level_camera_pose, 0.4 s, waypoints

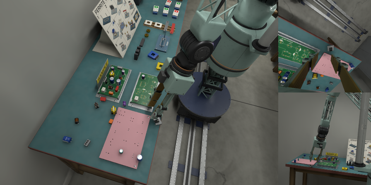R 119 706 378, -28 94 -20, 13 -17 -98, 60. Base. Camera 772, 6 84 55, 100 -7 0
R530676344472594480513483402060 B500500500

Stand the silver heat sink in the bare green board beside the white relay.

R539681337454587484533500406060
